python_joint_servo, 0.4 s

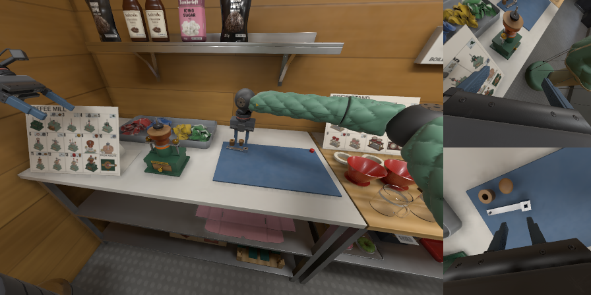R joints 96 21 -94 95 -86 87 -104, 779 65 86, 2 0 -100, -6 -100 0, 40. L joints 91 105 -67 109 138 -92 -47, 471 634 312, 19 -67 -72, -89 -42 15, 110. Torso joints 481. Camera 145 25 487, 80 18 -58, 22 -98 0
right.servo_j([1.678, 0.374, -1.637, 1.650, -1.497, 1.523, -1.810])
right.gripper.move(0.040)
left.servo_j([1.587, 1.834, -1.172, 1.901, 2.406, -1.614, -0.823])
left.gripper.move(0.110)
torso.move(0.481)

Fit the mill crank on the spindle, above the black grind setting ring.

right.servo_j([1.660, 0.405, -1.653, 1.629, -1.502, 1.514, -1.849])
left.servo_j([1.586, 1.835, -1.174, 1.900, 2.406, -1.614, -0.825])
